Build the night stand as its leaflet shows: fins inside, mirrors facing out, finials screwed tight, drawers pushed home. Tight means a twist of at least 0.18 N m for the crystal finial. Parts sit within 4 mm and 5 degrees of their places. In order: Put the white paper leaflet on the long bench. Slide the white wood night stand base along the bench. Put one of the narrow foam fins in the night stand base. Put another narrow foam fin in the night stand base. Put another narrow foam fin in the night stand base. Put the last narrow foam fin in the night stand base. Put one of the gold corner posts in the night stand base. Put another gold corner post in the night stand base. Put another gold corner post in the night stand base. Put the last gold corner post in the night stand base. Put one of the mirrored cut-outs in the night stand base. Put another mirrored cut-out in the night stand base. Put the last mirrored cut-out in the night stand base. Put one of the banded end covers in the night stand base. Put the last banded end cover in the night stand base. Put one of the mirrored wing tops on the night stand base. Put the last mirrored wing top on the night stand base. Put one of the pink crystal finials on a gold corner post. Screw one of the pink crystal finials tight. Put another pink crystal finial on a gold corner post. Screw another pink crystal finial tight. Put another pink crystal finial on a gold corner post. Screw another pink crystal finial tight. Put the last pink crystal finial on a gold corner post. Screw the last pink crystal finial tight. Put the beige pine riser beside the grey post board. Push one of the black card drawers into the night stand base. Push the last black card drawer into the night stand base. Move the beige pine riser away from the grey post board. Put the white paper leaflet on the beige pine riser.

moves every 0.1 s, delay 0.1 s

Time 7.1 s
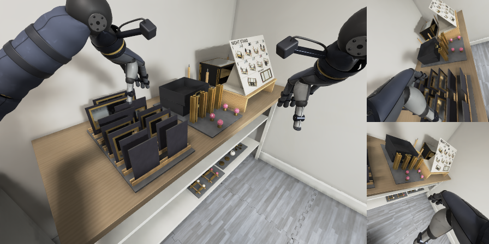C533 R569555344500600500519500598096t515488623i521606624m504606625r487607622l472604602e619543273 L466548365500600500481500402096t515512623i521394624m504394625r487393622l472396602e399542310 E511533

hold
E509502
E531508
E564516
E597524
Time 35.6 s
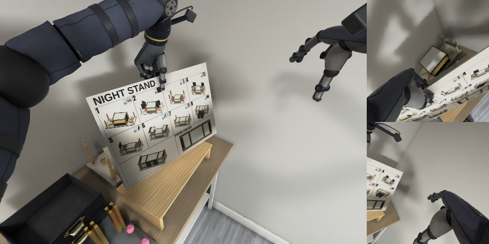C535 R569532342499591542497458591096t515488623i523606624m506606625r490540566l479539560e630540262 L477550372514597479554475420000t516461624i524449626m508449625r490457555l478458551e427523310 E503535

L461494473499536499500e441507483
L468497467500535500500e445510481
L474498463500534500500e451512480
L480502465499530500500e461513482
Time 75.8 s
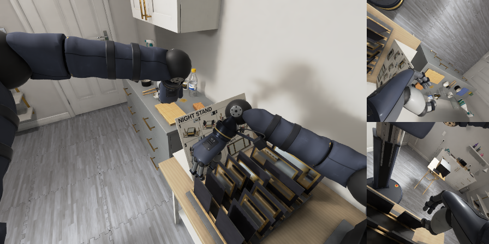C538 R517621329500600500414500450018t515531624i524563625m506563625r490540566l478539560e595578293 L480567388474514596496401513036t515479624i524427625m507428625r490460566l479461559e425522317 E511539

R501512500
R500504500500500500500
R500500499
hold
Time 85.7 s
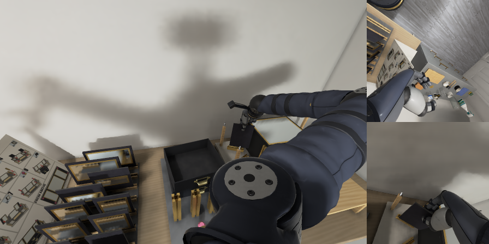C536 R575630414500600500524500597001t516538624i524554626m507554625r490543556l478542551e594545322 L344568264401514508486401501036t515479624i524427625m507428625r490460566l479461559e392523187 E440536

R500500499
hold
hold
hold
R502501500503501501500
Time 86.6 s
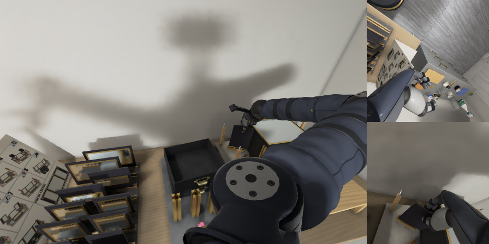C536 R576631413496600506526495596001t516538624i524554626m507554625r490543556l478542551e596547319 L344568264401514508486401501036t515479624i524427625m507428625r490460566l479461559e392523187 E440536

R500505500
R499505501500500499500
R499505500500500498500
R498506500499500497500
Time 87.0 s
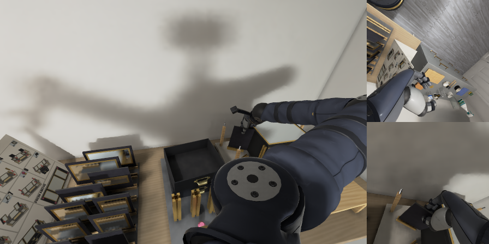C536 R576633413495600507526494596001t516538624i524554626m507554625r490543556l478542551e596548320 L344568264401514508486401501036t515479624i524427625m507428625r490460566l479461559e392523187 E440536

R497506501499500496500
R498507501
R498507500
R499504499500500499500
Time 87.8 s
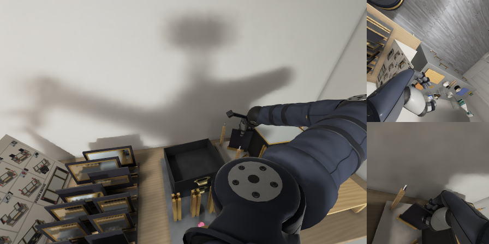C536 R575637414500600506526494596002t516538625i524554626m506554625r490543556l478542551e595549322 L344568264401514508486401501036t515479624i524427625m507428625r490460566l479461559e392523187 E440536

Rt500502500i500499500m500499500
Rt500499500i500501500m500501500
Rt500498500i500502500m500502500
Rt500497500i500503500m500503500
Rt500496500i500504500m500504500
Rt500495500i500507500m500506500r500498503l501498502
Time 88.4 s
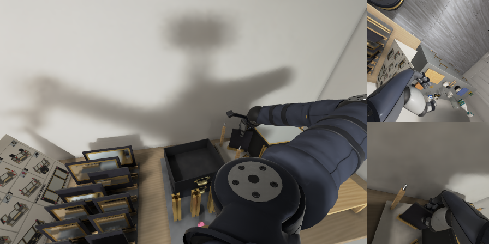C536 R575637414500600506526494596008t515535625i524557626m507558625r490543556l478542551e595549322 L344568264401514508486401501036t515479624i524427625m507428625r490460566l479461559e392523187 E440536

Rr500497504l500499503
Rm500503500r500498506l500499504
R500500500l500499503
Rl501498504
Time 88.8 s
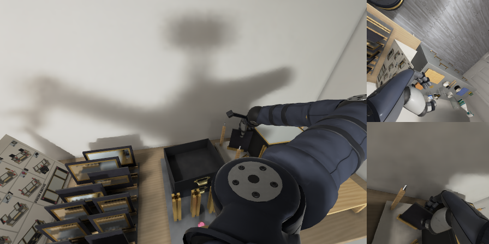C536 R575637414500600506526494596017t515531625i524563626m507562625r490540561l478541555e595549322 L344568264401514508486401501036t515479624i524427625m507428625r490460566l479461559e392523187 E440536

Ri499500499r500500502
R500498500r500500502l501499503
R500492500r500500502
R500484500r500500502
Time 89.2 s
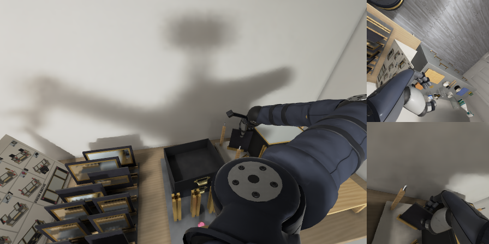C536 R575636414500600506526494596017t515531625i523563625m507563625r490540565l479538559e595549322 L344568264401514508486401501036t515479624i524427625m507428625r490460566l479461559e392523187 E440536

R500476499
R500471499
R500473499
R500480500
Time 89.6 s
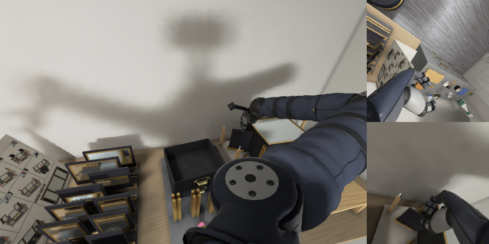C536 R575626414500600506526494596017t515531625i523563625m507563625r490540566l479538559e595545319 L344568264401514508486401501036t515479624i524427625m507428625r490460566l479461559e392523187 E440536

R500489500
hold
hold
hold
R497499497500494500500m500501500e502501496
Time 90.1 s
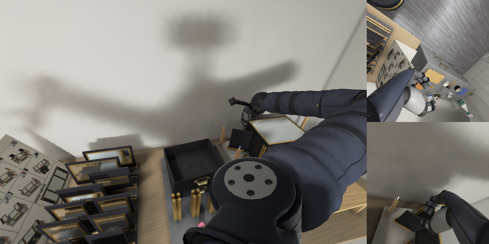C536 R575622413500600506526494596017t515531625i523563625m507563625r490540566l479538559e596543318 L344568264401514508486401501036t515479624i524427625m507428625r490460566l479461559e392523187 E440536

R492498492500488500500
R485497484500481500500
R476496475499475500500
R466496466499470500500e504485483
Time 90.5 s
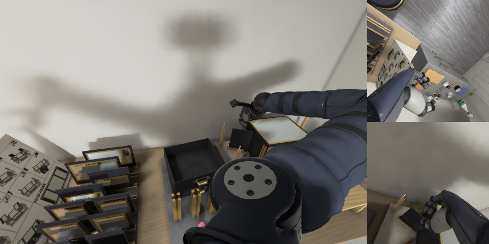C536 R571621410499600506510494599018t515531625i523563625m507563625r490540566l479538559e597541315 L344568264401514508486401501036t515479624i524427625m507428625r490460566l479461559e392523187 E440536

R459497459500466500500e504487482
R456498456500464500500e506495481
R455499455499464500500e509508481
R453499454499465501500e511520482
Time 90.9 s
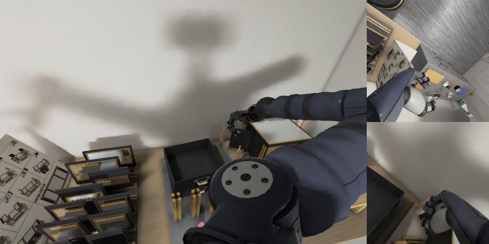C536 R553620392498600504456495590018t515531625i523563625m507564625r490540566l479538559e600537305 L344568264401514508486401501036t515479624i524427625m507428625r490460566l479461559e392523187 E440536

R453499454499465501500
R453499454499465500500
R453499454499465500500
R452499453498466500500
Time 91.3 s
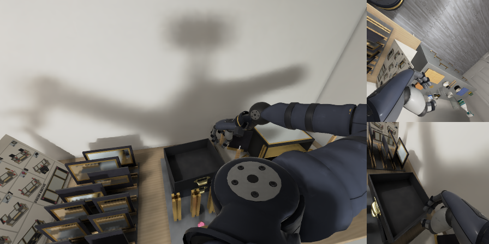C536 R533620372496600503418496557018t515531625i523563625m507564625r490540566l479538559e603546302 L344568264401514508486401501036t515479624i524427625m507428625r490460566l479461559e392523187 E440536

R453500453499466499500
R453500454499466499500
R453500454499466500500
R453499454499467500500e485511537
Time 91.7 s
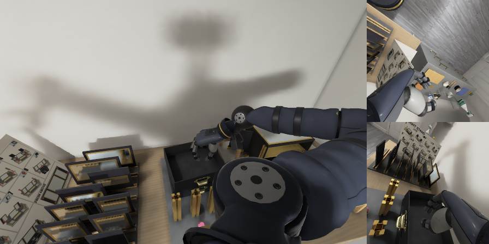C536 R516619355497600501401497517018t515531625i523563625m507564625r490540566l479538559e601549307 L344568264401514508486401501036t515479624i524427625m507428625r490460566l479461559e392523187 E440536

R454499454500467500500e479510543
R454499454500466500500e471511550
R454500454500466499500
R454500455500467499500
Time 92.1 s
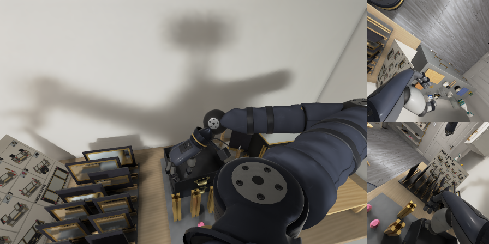C536 R496619335498600499406498467018t515531625i523563625m507564625r490540566l479538559e592553326 L344568264401514508486401501036t515479624i524427625m507428625r490460566l479461559e392523187 E440536

R454499455499467500500
R454499454499466500500
R453500454500466500500
R453500454501465500500
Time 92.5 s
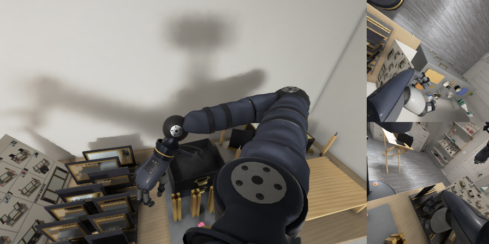C536 R473619313500600499438499421018t515531625i523563625m507564625r490540566l479538559e556559355 L344568264401514508486401501036t515479624i524427625m507428625r490460566l479461559e392523187 E440536

R454499454501464501500e400508525
R455499454500464501500
R458500457500464500500
R467504465500467500500
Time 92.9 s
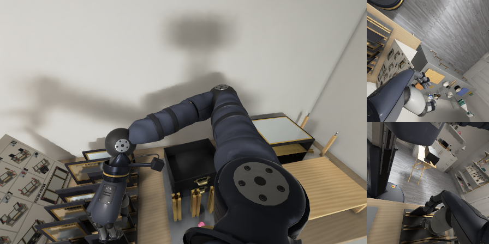C536 R456619296500600500480500402018t515531625i523563625m507564625r490540566l479538559e524562362 L344568264401514508486401501036t515479624i524427625m507428625r490460566l479461559e392523187 E440536

R478509476500474501500
R490516489500485501500
R498519497
R501513501
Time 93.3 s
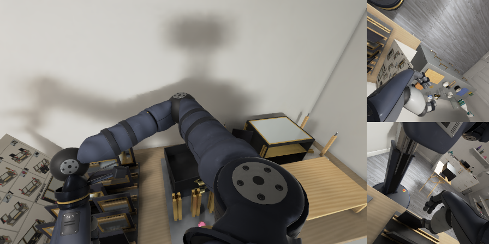C536 R446624285500600500519500402018t515531625i523563625m507564625r490540566l479538559e498568358 L344568264401514508486401501036t515479624i524427625m507428625r490460566l479461559e392523187 E440536

hold
hold
R500500499
hold
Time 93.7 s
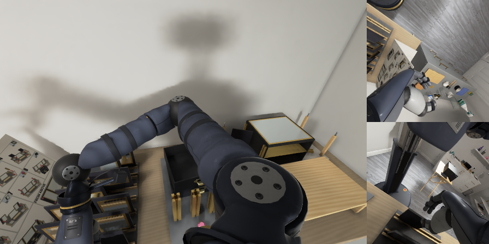C536 R446626285500600500519500402018t515531625i523563625m507564625r490540566l479538559e498568357 L344568264401514508486401501036t515479624i524427625m507428625r490460566l479461559e392523187 E440536

hold
R500507500
R499515500e497504498
R499521500e497505498
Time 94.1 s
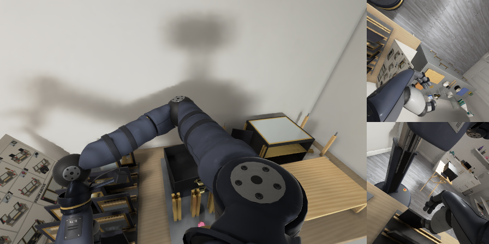C536 R446628285500600500519500402018t515531625i523563625m507564625r490540566l479538559e498569357 L344568264401514508486401501036t515479624i524427625m507428625r490460566l479461559e392523187 E440536

R499522500e498508498
R500520499
R500516500
R500510500
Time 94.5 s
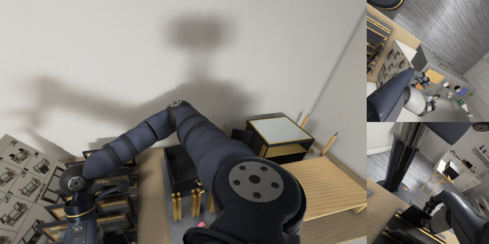C536 R445637285500600500519500402018t515531625i523563625m507564625r490540566l479538559e497573356 L344568264401514508486401501036t515479624i524427625m507428625r490460566l479461559e392523187 E440536

hold
hold
Rt500505500i500497500m500495500
Rt500506500i500496500
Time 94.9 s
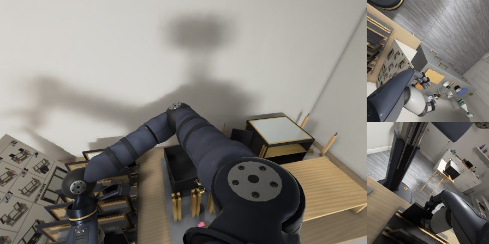C536 R445639285500600500519500402017t515531625i523563625m507563625r490540566l479538559e497573356 L344568264401514508486401501036t515479624i524427625m507428625r490460566l479461559e392523187 E440536

Rt500506500i500496500m500494500
Rt500505500i500496500m500494500
Rt499505500i500496500m500494500
Rt499505499i500496500m500494499
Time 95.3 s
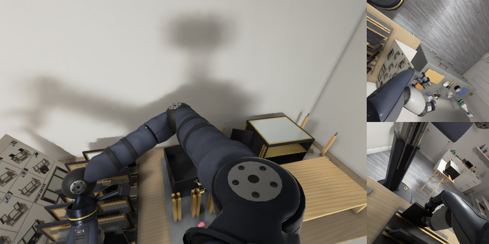C536 R445639285500600500519500402004t515538625i523558625m507556626r490540566l479538559e497573356 L344568264401514508486401501036t515479624i524427625m507428625r490460566l479461559e392523187 E440536

Rt500500499i500495500m500499499
Ri500495500
Rt500507498i500500499m499496498l500501500
Rt501513497i499499499m499494498r500500498l500501498
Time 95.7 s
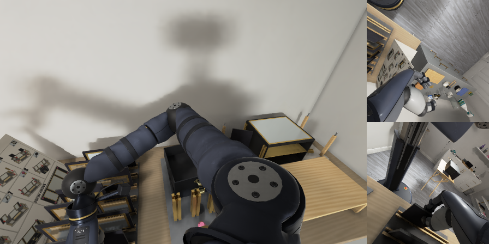C536 R445639285500600500519500402002t515537625i524554626m507554625r490540566l479539559e497573356 L344568264401514508486401501036t515479624i524427625m507428625r490460566l479461559e392523187 E440536

Rt501514496r500500497
Rt501512497i499496499r500500497l501500497
Rt501510497i499496498m499493497r500500497
Rr500500497l501500498
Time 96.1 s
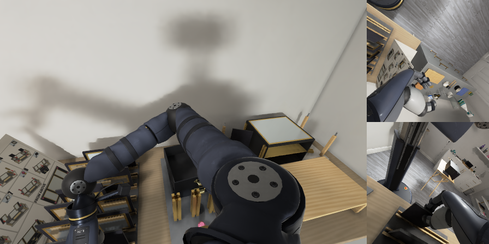C536 R445639285500600500519500402000t515539625i523555626m506555626r490540562l479539556e497573356 L344568264401514508486401501036t515479624i524427625m507428625r490460566l479461559e392523187 E440536

Rr500500497l500500498
R500499500
R500491500m500493497r500500497l500500498
R500480500
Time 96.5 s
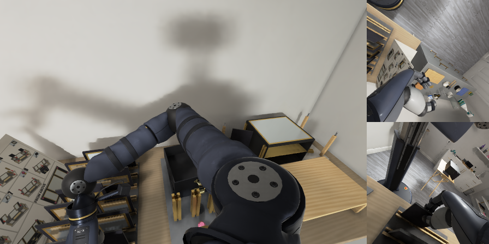C536 R445637285500600500519500402000t515539625i523555625m506555626r490540559l479539554e497573356 L344568264401514508486401501036t515479624i524427625m507428625r490460566l479461559e392523187 E440536

R500465500
R500453500t500510497r499501498l500501499e500477503
R500443500e500472503
R501439500e500470502
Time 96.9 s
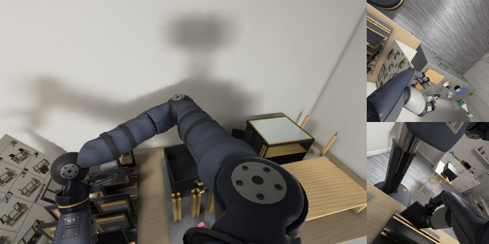C536 R445618285500600500519500402001t515539625i523556625m506554626r490541557l479540552e498564358 L344568264401514508486401501036t515479624i524427625m507428625r490460566l479461559e392523187 E440536

R501437500r500502499l500501499
R502440501500502499500
R514455511500512499500
R528473523500523500500
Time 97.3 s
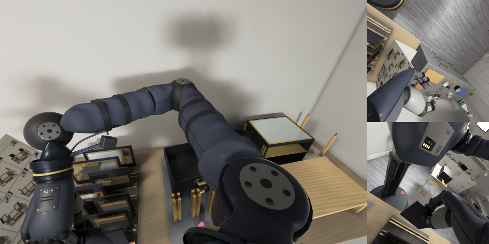C536 R448594287500600500512500401000t515539625i523556625m506554626r490542556l478541551e503553360 L344568264401514508486401501036t515479624i524427625m507428625r490460566l479461559e393523187 E440536

R541487534500528500500e581494511
R548494539499529500500
R549498540499529500500
R548499540500528499500
